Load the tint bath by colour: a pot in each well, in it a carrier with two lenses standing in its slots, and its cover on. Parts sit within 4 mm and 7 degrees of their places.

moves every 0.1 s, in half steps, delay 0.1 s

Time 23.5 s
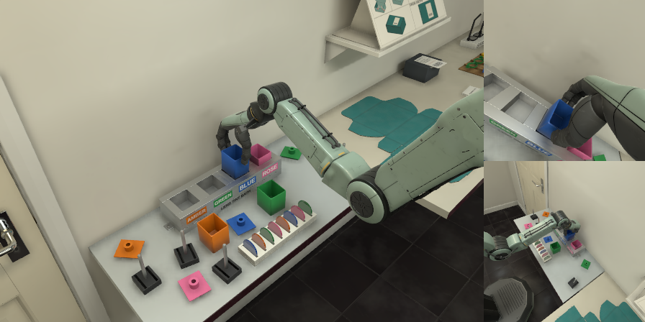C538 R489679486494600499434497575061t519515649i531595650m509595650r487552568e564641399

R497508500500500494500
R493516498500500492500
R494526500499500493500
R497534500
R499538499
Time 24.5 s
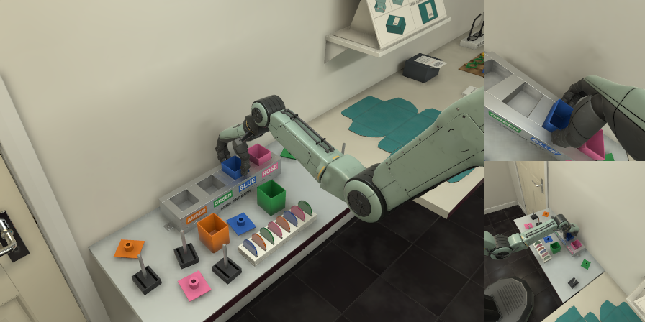C538 R488689487499600499434501575061t519515649i531595650m509595650r487552568e563641399

R500500500t501510499i500496499m500495499
R500502500t500503500i500499500m500498500
Rt500499500i500501500m500501500
hold
Ri500501500m500501500
Rt500499500i500501500m500501500
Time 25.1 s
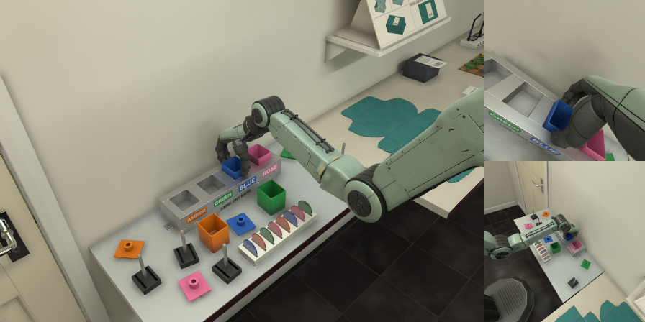C538 R488690487499600499434500575065t519513649i531597650m509597650r487552568e563641399

R500498500i500502500m500502500
R500482500t500495500i500505500m500505500r500499502
R501460499t500496500i500505500m500505500r500498506
R504434499t500498500r500499506
R510418493r500499506
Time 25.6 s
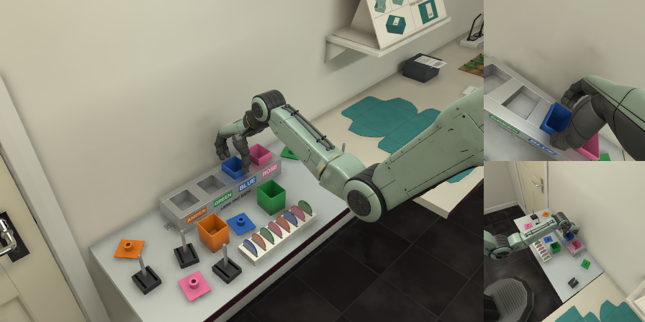C538 R488681486499600499434500575074t519509649i531602650m509602650r487550573e563640400

R535434475501504499500r500499505
R563470453501508499500r500498505
R575506437499508499500
R575530431499508499500
R571544432499506499500
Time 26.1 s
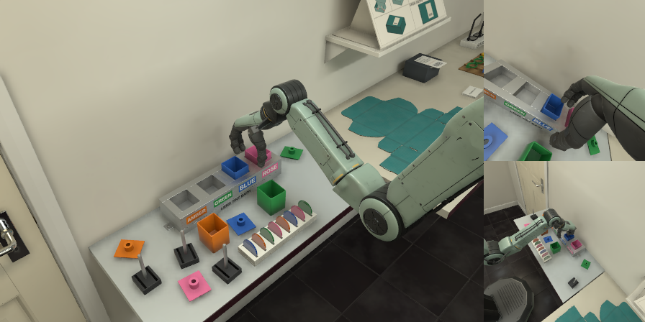C538 R504675474499600500438499579074t519509649i531603650m509603650r487548579e573648387

R562548438499506499500
R545544454
R526536472
R513520488
hold
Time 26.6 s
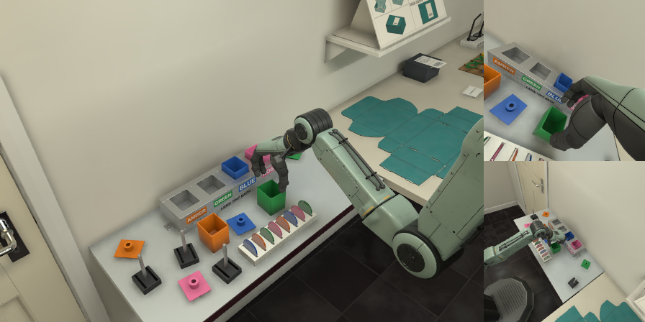C538 R515685463500600500441500580074t519509649i531603650m509603650r487548579e583652373

R500502500
hold
Rm499500500
hold
hold
R500510500
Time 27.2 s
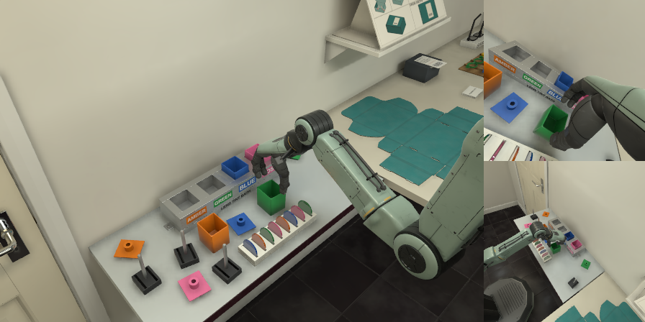C538 R515685463500600500441500580074t519509649i531603650m508603650r487548579e583652373

R500520500
R500530500
R500532500
R499530499
R499524499
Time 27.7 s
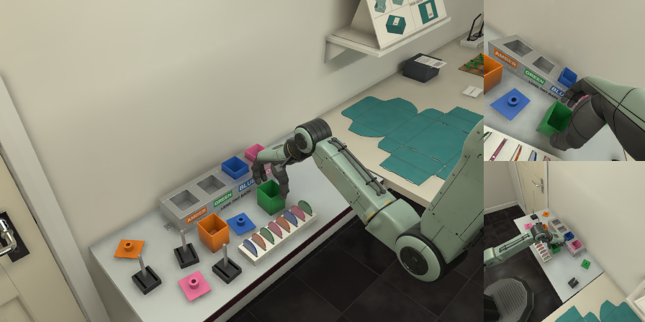C538 R514693463500600500440500580074t519509649i531603650m508603650r487548579e584652372

R500514500
hold
hold
Rt501501500i500498500m500498500
Rt501505500i500495500m500495500
Rt500508500m500495500
